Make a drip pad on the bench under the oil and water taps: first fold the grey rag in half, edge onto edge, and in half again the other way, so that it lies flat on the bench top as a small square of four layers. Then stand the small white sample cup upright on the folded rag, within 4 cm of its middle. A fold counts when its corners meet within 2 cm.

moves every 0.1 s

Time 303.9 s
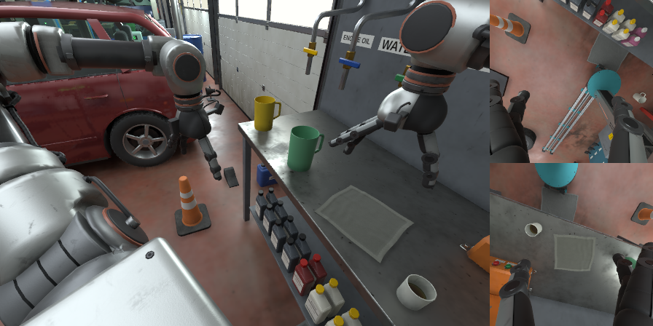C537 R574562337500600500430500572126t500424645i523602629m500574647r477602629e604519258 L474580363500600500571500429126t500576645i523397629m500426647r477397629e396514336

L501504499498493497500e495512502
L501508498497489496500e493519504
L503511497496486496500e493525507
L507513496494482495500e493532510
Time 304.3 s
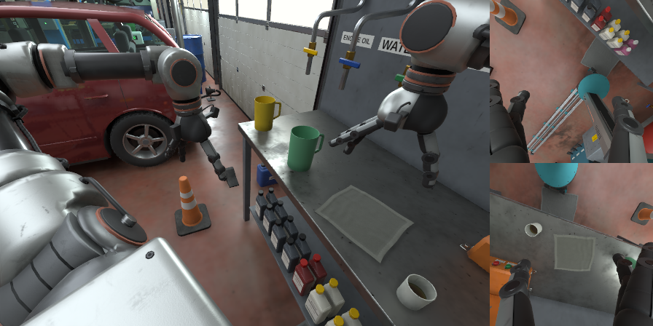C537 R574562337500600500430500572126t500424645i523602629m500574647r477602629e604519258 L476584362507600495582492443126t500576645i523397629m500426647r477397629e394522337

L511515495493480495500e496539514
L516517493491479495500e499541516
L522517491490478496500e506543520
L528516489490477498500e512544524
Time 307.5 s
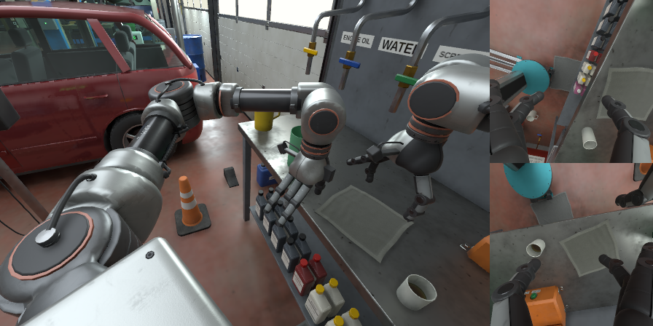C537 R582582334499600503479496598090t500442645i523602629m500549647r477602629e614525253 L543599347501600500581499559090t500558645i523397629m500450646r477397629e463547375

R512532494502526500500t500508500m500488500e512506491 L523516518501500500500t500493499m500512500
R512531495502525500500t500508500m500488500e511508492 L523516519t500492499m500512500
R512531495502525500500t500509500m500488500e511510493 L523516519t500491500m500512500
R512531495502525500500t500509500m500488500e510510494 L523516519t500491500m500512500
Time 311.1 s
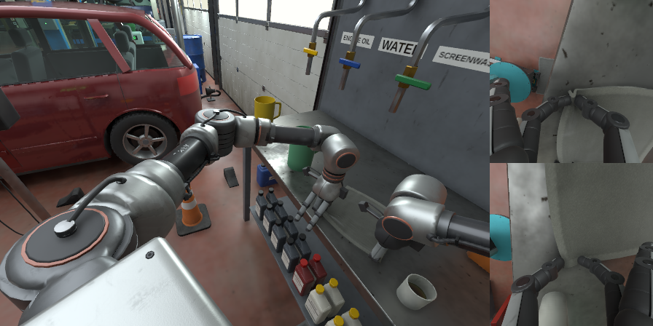C537 R596634331508599506580490559018t500480645i523601631m500517647r477601631e621547252 L568635369502600502581497559001t500513641i523406637m500494641r477406637e485564372

Rt500504500 Lt500481491i500507504m500525486r500505504
Rt500504501m500494500 Lt500480491i500507504m500526485r500506504
Rt500504501m500494500 Li500506504r500506504
Rt500504501m500494500 Li500507504r500503502
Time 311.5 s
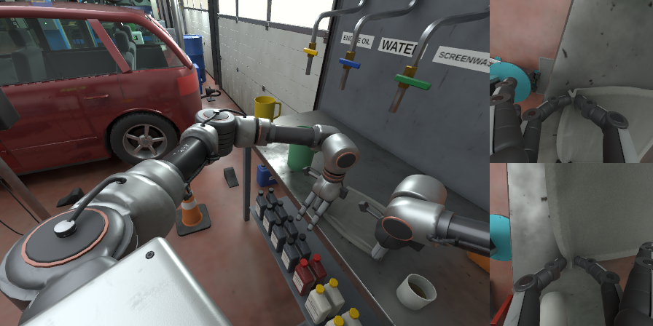C537 R596634331509599506580489559008t500484645i523601630m500511647r477601630e621547252 L568635369502600502580498559001t500512642i523413641m500494642r477413641e486564372

Rt500505500m500494499 Lt500479490i500507504m500527484r500502501
Rt500505500m500494500 Li500504502
Rt500505500m500494500 Li500503501
Rt500505500m500494500 Lm500528483r500502501
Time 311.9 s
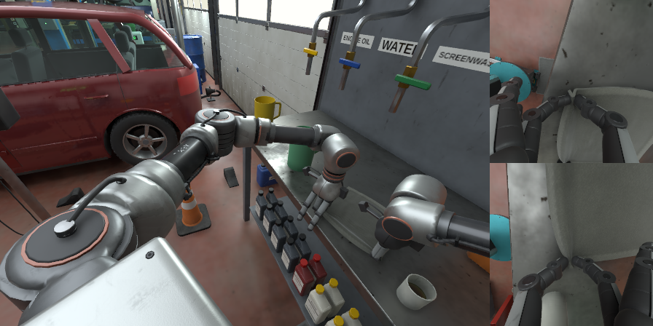C537 R596634331509599506580489559003t500487646i523601630m500508648r477601630e621547252 L568635369502600502580497559001t500512642i523420644m500493642r477414642e486564372

Rt500506500m500498499 Lt500479489i500502501r500503501
Rt500508497i500501499m500488495r500501499 Li500502501
Rt500518491i500498501m500472484r500498501 Li500502501r500503501
Rt500526485i500495504m500460473r500495504 Lr500504502
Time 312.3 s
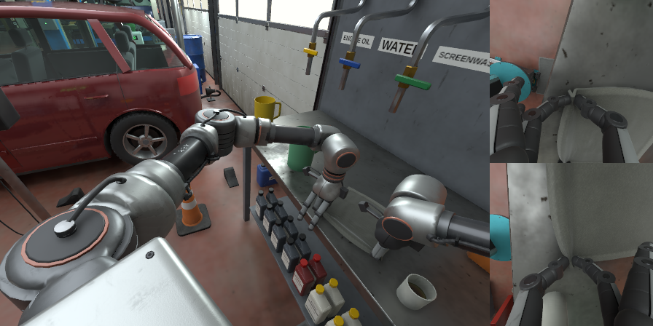C537 R596634331509599507580489559001t500488646i523599633m500507648r477599633e621547252 L568635369502600502580497559001t500512642i523422645m500494642r477418643e485564372

Rt500528484i500493505m500458470r500493505 Lr500505502
R500502500i500494504r500494504 L500501500
R498493498499500501500t500527484i500496503r500496503 L498492499
R495482496499500502500e501485497 L494481497499500501500
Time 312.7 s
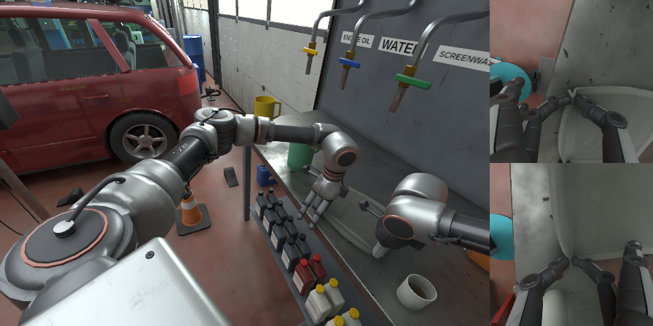C537 R595632330508600506580490559000t500489645i523588641m500507647r477588641e621547251 L567632368501600501581498559001t500512643i523422645m500494642r477422645e484563372

R489474491499500502500i500501499r500501499e502481495 L488474492499500501500
R485473488498500502500e502482494 L485472488499500501500
R495475496498500502500 L495474496
R508478507498500502500i500502499r500502499 L509478506
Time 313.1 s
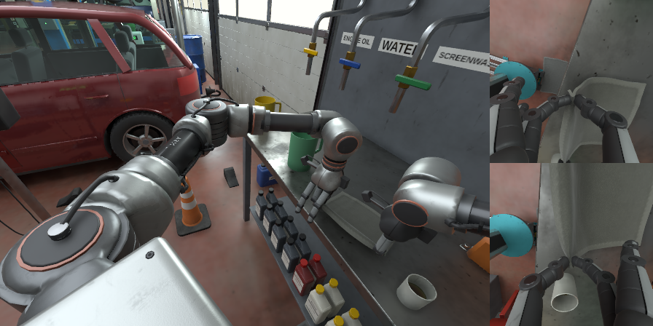C537 R593621328505600504581493559000t500489645i523585642m500507647r477585642e622539250 L565621366501600501581499559001t500512643i523422645m500494642r477423645e482558374

R517486513 L517485512499500501500
R518492514 L518492513
R512496509 L512496509
R505498504 L506498504
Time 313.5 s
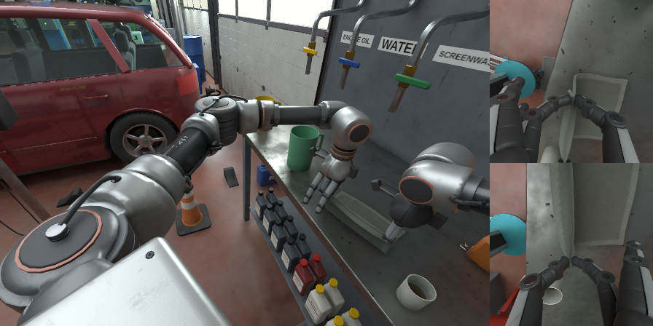C537 R598617332504600503581495559000t500489645i523588641m500507647r477588641e620539250 L570617370500600499581501559001t500512643i523422645m500494642r477423645e487556372

R501499501
L500500501
hold
hold
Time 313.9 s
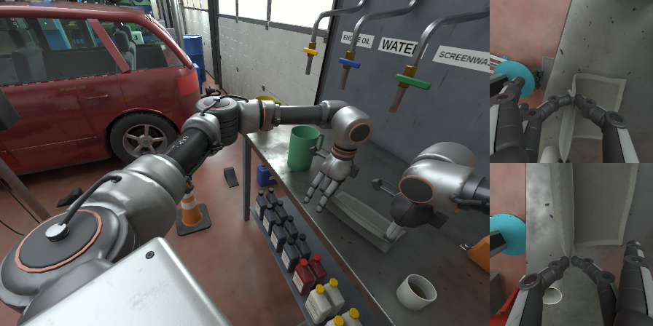C537 R599617332504600503581495559000t500489645i523588641m500507647r477588641e621539251 L571617371500600500581500559001t500512643i523422645m500494642r477423645e488556371

hold
R512504507 L511504507
R523509515 L523509514
R530513519 L530513519
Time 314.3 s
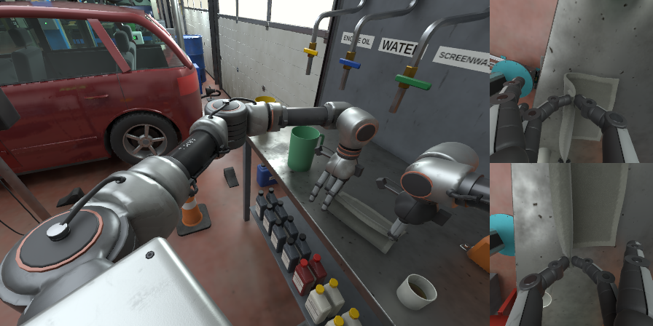C537 R605619337504600503581495559000t500489645i523588641m500507647r477588641e620542252 L577620375500600499581501559001t500512643i523422645m500494642r477423645e493557370

R532515520e491515511 L532515520
R528516518e489514512 L527517517
R521518514 L521519514
R515520510 L515520510
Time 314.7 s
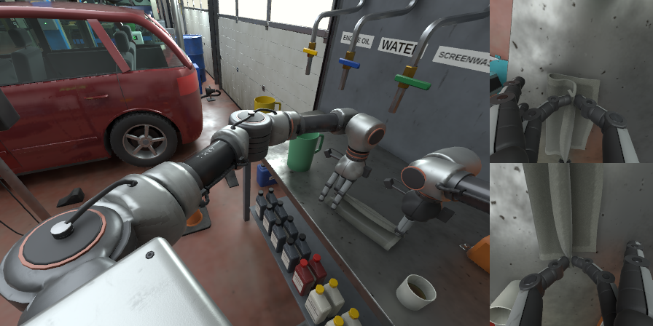C537 R616627344504600503581495559000t500489645i523588640m500507647r477588640e615549258 L588628382499600499581501559001t500512643i523422645m500494642r477423645e507561363

R510520507m500460471 L511519507
R506512503t500519489i500504497m500470481r500504497 L506512504t500485493i500494497m500520490r500493497
R502504501t500504496m500493494 Lt500498499i500486492m500502499r500483491
Rt500492499i500510492m500510499r500510492 L500500500t500507502i500482490m500489504r500481489
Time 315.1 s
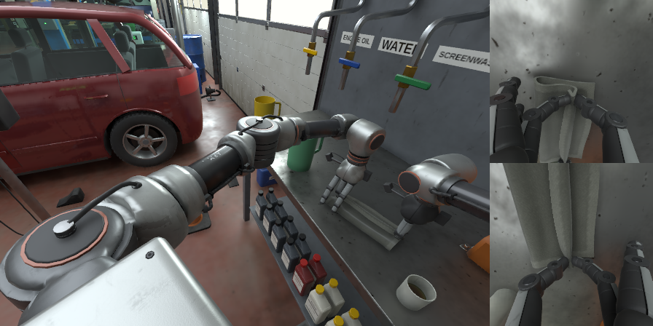C537 R618632345504600503581495559002t500488645i523589640m500507647r477589640e613554259 L590632383500600500581501559003t500513643i523414641m500493643r477412640e511564360

Rt500491500i500510492m500513500r500510492 L499500500t500509502i500481487m500487504r500484490
Rt500490500m500514500r500510492 Lt500509502m500486504r500489492
Rt500494501m500508501r500507494 Lt500505502i500492493m500493502r500493494
Rt500498500m500502500 Lt500502500m500498500
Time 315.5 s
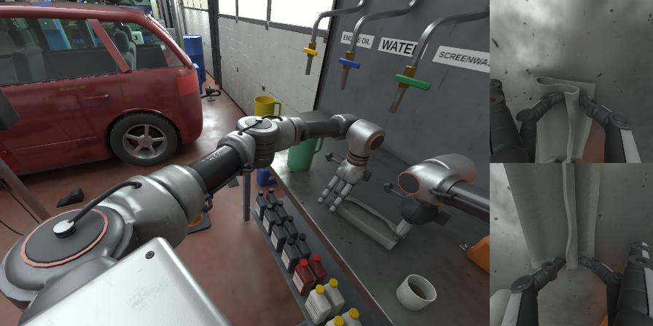C537 R618632345504600503581495559023t500479645i523594636m500520647r477595636e613554259 L590632383500600500581500559024t500521645i523399630m500480647r477399631e511564361

Rr500504497
Rt500503500i500508493m500496499r500507494
Rt500506498i500505496m500491497r500505496
Rt500501500m500499500r500504497
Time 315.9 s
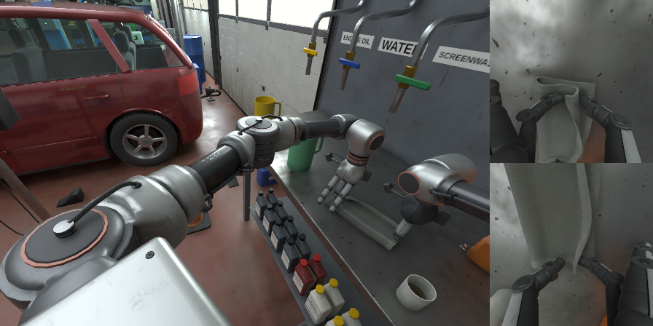C537 R618632345504600503581495559015t500482644i523597634m500515645r477599633e614554259 L590632383500600500581500559023t500521645i523397629m500481646r477397629e511564361

Rt500499500i500504497m500502501r500504496
Rt500497501i500504496 Lt500498500i500501501m500503499r500501500
Ri500504496r500504496 Lt500495499i500504504m500508498r500503503
R500498500t500497500m500503500r500502498 L500498500t500493498i500506505m500511497r500505505
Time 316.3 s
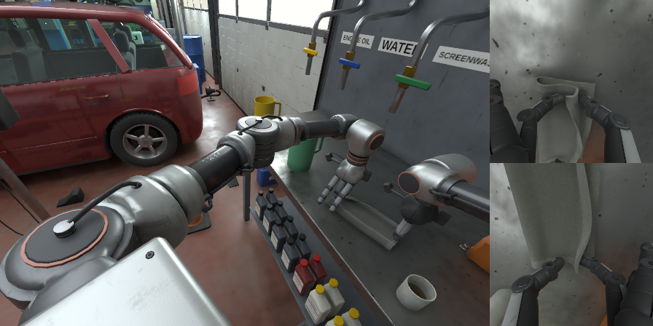C537 R618632345504600503581495559021t500480645i523601630m500518647r477599633e614554259 L590632383500600500581500559016t500519644i523399630m500485645r477399630e511564361

R500489500t500492500m500508500 L500489500t500497499i500504503m500505498r500503503
R500478500t500498500m500502500 L500477500500499500500t500505501i500500499m500494501r500501500
R499468498500499500500t500494500m500506500 L500474500500492501500t500511501i500495496m500486502r500496497
R498464495t500491500m500509500r500502498e505476493 L501477500499484502500t500511501m500486502
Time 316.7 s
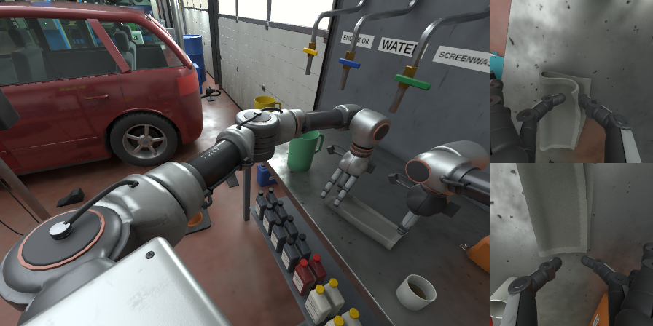C537 R618621344504600503580494560031t500475645i523603629m500524647r477598634e615549258 L590623383499600500575501566024t500522644i523399630m500481646r477400631e510560361

R495467483500499500500t500485500m500515500r500505496 L501486500498477502500
R491472469499498501500t500482500m500518500 L501495501497473502500
R488475461499498501500t500481500m500518500 L502499501497471502500m500498501
R487477458500497501500 L502500501497471501500
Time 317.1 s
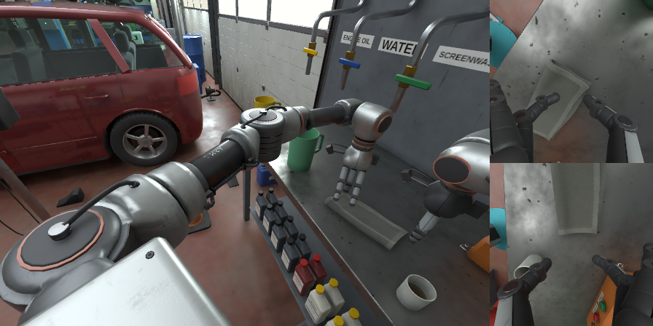C537 R614609331504600503578494562069t500457645i523603629m500543647r477601631e623538247 L591620384497600495542506590036t500528645i523397629m500474646r477398629e513559359

R486481456499497501500r500502498e520476464 L500501501497471501500
R485485455499497501500 L500503502497471501500
R485491455499497501500 L500504502497471501500
R485498454r500503498 L500503501497471500500
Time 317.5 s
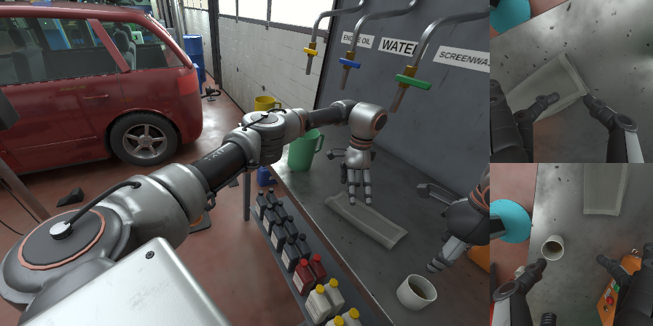C537 R607603311504600504576494565079t500451645i523603629m500548647r477600631e632529231 L591621384500599489499511599037t500528645i523397629m500474647r477398629e514560359

R486505453498498501500 L501503501497472500500
R485511454498497501500r500502498 L501503501497472499500
R486515456499497501500e511501472 L500503501497472499500
R486517458499497501500 L499502502497473499500
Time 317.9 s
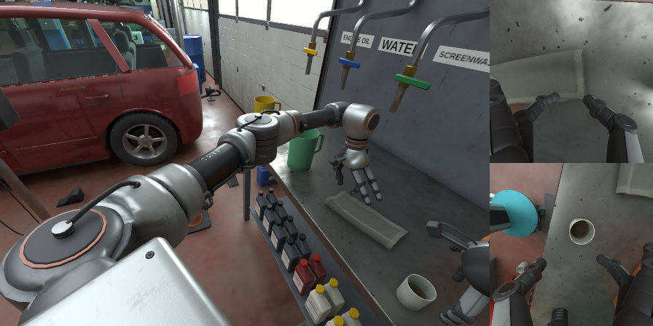C537 R601608292504600503573495568079t500451645i523603629m500548647r477603629e637528218 L591622384506599486458515590037t500528645i523397629m500474647r477398629e511562361

R489514465499498501500 L500502501498479499500
R492511474499498501500 L500502500499487499500
R495507485 L500501500499492499500
L500500501499496499500
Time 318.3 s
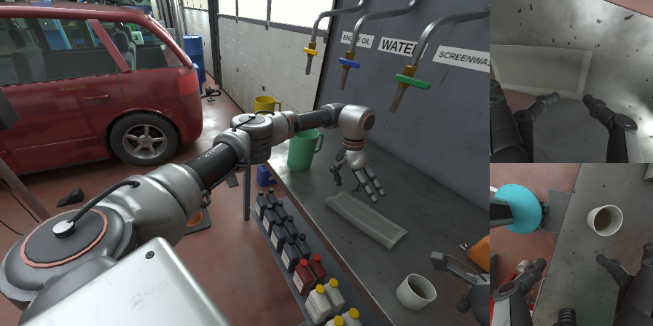C537 R598612282503600503571496570079t500451645i523603629m500548647r477603629e640530211 L591623385510598486442518580037t500528645i523397629m500474647r477398629e508563363

hold
L500501501500499500500
hold
hold
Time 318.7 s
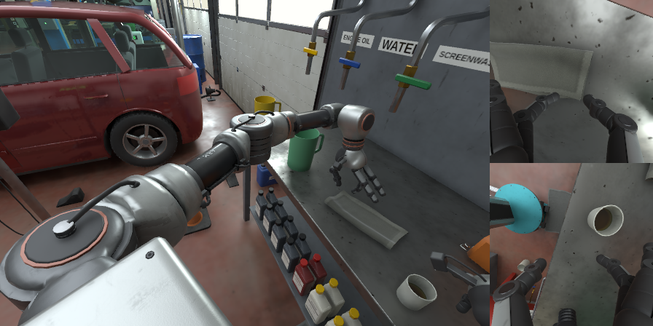C537 R598612282502600502571497570079t500451645i523603629m500548647r477603629e640530210 L591623385511598486441518579037t500528645i523397629m500474647r477398629e508563363

L497508498
L494518496
L493522497
L495521498
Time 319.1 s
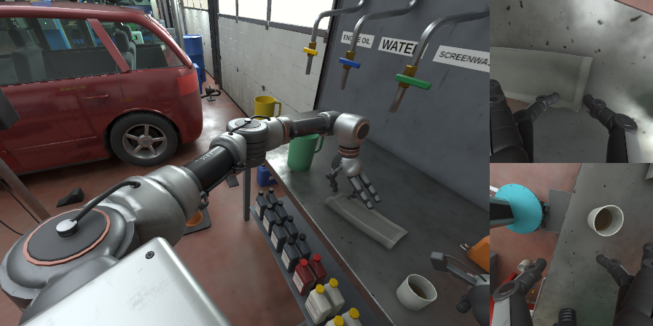C537 R598612282503600502571497570079t500451645i523603629m500548647r477603629e640530210 L589630383510598486441518579037t500528645i523397629m500474647r477398629e505566363

L498516498
L499512499
L500507500
L500505500t500498501m500503500
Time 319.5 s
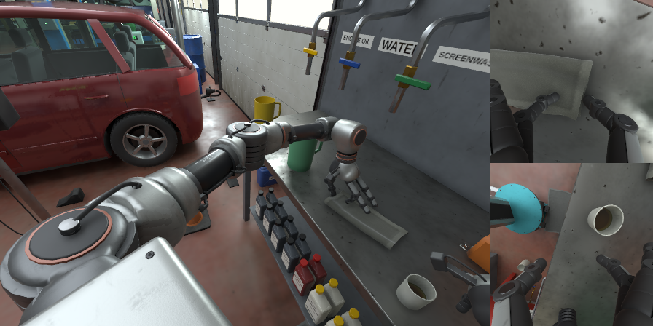C537 R598612282503600503571496570079t500451645i523603629m500548647r477603629e640531211 L589634384511598486441517579036t500527644i523397629m500474647r477398629e505569364

Lt500497501m500506500
hold
Lt500496501m500506500
Lm500506500
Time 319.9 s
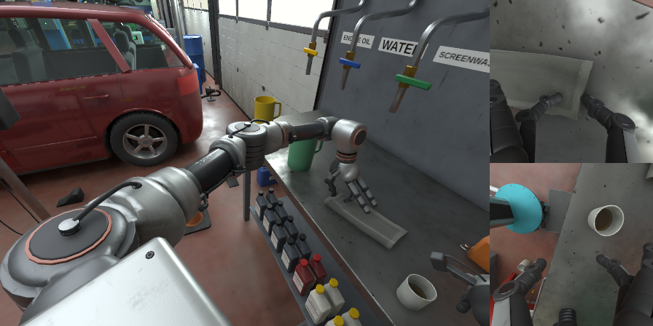C537 R598612282503600502571496570079t500451645i523603629m500548647r477603629e640531211 L589634384510599487441517579027t500524645i523397629m500479647r477398629e505568364

Lt500496501m500506500
Lt500496500m500506499
Lt500495500m500506499
Lt500495500m500506499
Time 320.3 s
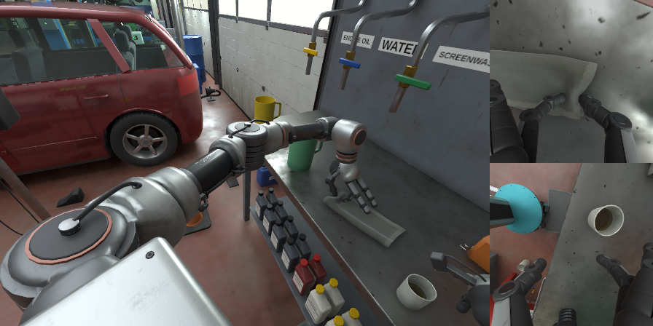C537 R598612282503600502571496570079t500451645i523603629m500548647r477603629e640531211 L589634384510599486441517579017t500520645i523397629m500485647r477398629e505568364

Lm500505500
Lt500496500m500505500
Lt500496500m500505500
Lm500505500
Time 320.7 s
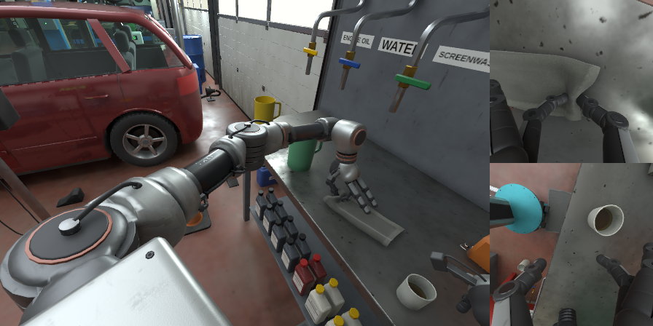C537 R598612282503600502571496570079t500451645i523603629m500548647r477603629e640531211 L589634383511598486441518579009t500515644i523397629m500489647r477398629e505569364

Lt500497501m500506500
Lt500496501m500501500
hold
Lt500495500
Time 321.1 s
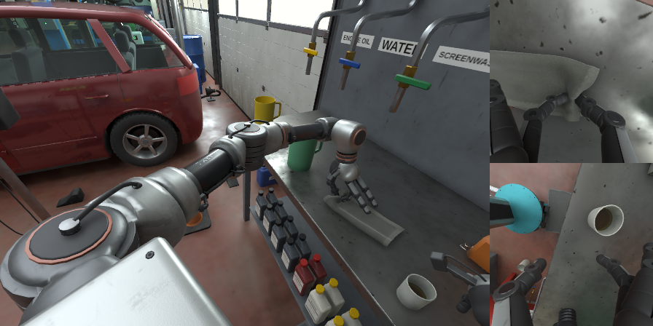C537 R598612282503600502571496570079t500451645i523603629m500548647r477603629e640531211 L589634383511598486441518579008t500513645i523397629m500488648r477398629e505569364

Lt500494500
Lt500494500m500502499
Lt500494498m500511496
Lt500485492i500503503m500527487r500504503
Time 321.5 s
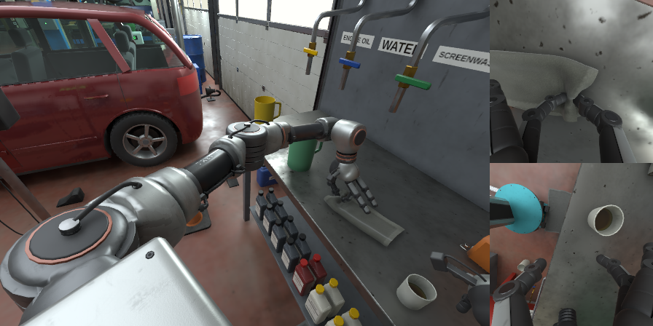C537 R598612282503600502571496570079t500451645i523603629m500548647r477603629e640531211 L589634383511598486441518579005t500510645i523397629m500487647r477398629e505569364

Lt500476486i500506505m500540476r500506505
L500501500t500475484i500508506m500541473r500506505
L501491499t500476485i500507505r500506505
L503479496i500506505r500506505
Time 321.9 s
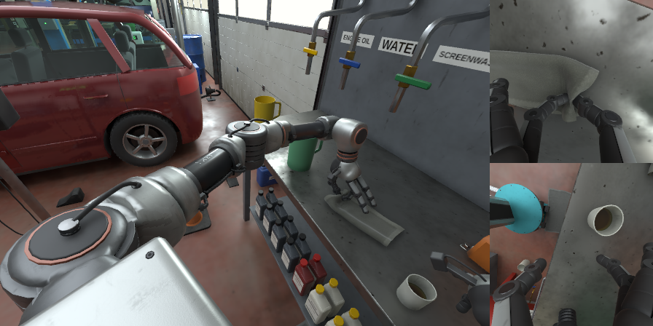C537 R598612282502600502571497570079t500451645i523603629m500548647r477603629e640530210 L589631383511598486441518579001t500509644i523406636m500490647r477405635e505568363

L508471490501500501500i500507504m500539474r500507505
L513470483i500507504r500507504
L518473476502500502500i500507504
L521478472503500503500i500507504r500505503
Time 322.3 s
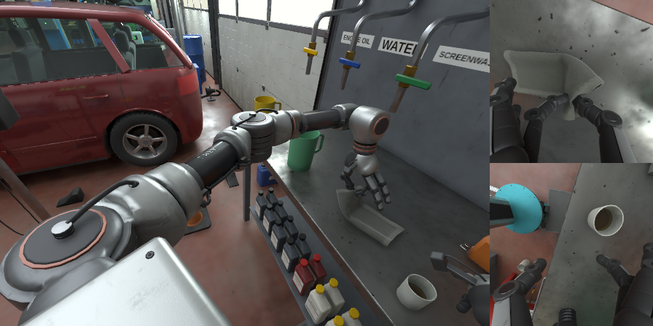C537 R598612282503600502571497570079t500451645i523603629m500548647r477603629e640530211 L595619374508599488441514579001t500509644i523413640m500490647r477413640e508561362

L520487474503500503500i500507504r500507504
L517494478503500502500i500507504r500507504
L510498486i500506503
L505499493r500503501
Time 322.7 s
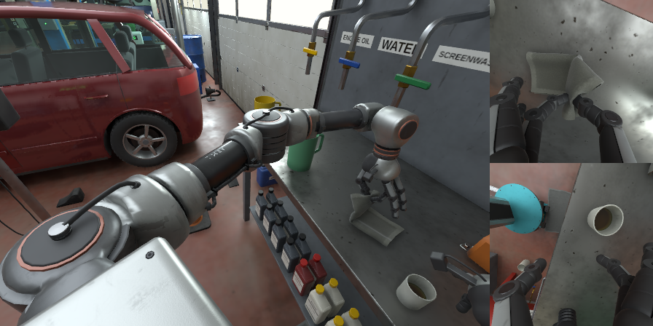C537 R598612282502600502571497570079t500451645i523603629m500548647r477603629e640530211 L601616366506599492441510580001t500509644i523421645m500490646r477419644e515558358

L501500498500500500500r500503501
L500500500
Lr500502501
hold
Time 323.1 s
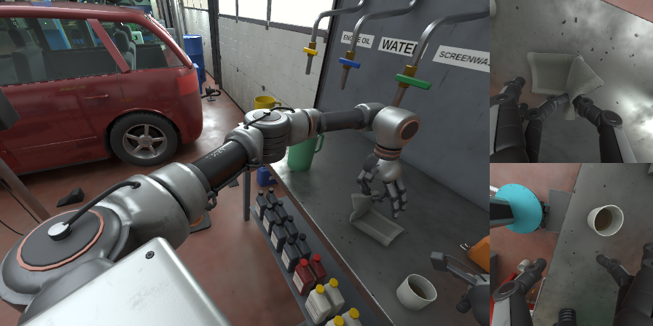C537 R598612282503600502571497570079t500451645i523603629m500548647r477603629e640530210 L601616366506599492441510580001t500509644i523422645m500490646r477422645e516558358

hold
L504503495501500501500
L510507488
L514510481502500501500
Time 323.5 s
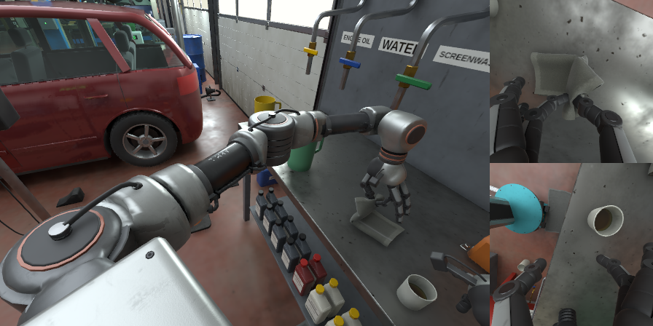C537 R598612282503600502571497570079t500451645i523603629m500548647r477603629e640530210 L604618363505600493441509580001t500509644i523422645m500490646r477422645e518559356

L516512479503500502500
L516514480
L513515483501500501500
L509516488
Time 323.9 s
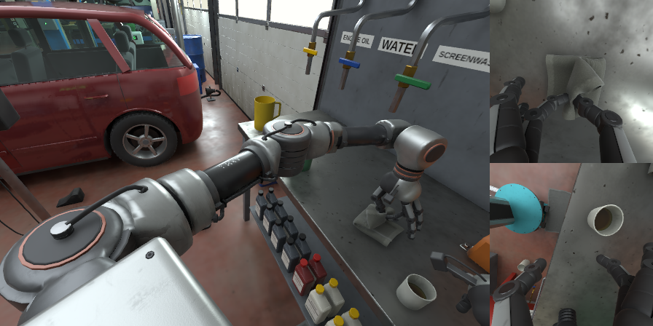C537 R598612282503600502571497570079t500451645i523603629m500548647r477603629e640530211 L610625355503600495440505580001t500509644i523422645m500490646r477422645e525561350

L506516492501500500500
L503512496t500479488i500497499m500534479r500497498
L501506498t500493495i500487493m500517491r500487493
Lt500508500i500486492m500496499r500482490
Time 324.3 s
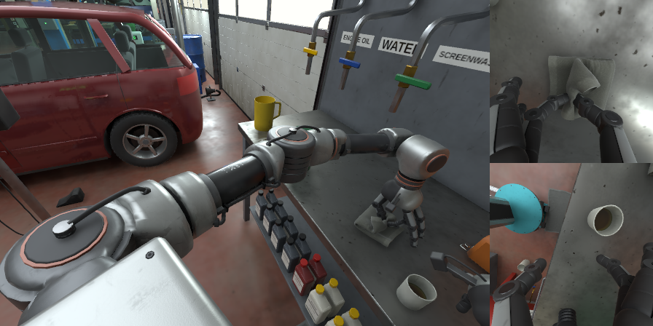C537 R598612282503600502571497570079t500451645i523603629m500548647r477603629e640530211 L611629353503600496440505580002t500510644i523416642m500490646r477416642e527563348

Lt500512500i500479486m500490500r500483489
Lt500513501m500488501r500487491
Lm500490501r500494495
Lt500504500m500496500
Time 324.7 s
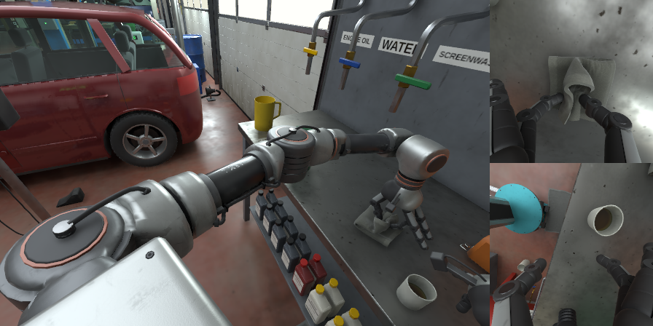C537 R598612282502600502571497570079t500451645i523603629m500548647r477603629e640530210 L611629353503600496440505580025t500522645i523400631m500479647r477402633e527563348

Lt500501500i500497498r500496496
L500492500t500502500m500498500r500496496
L500481500t500499500m500500501
L496474496t500497499i500500499m500504499
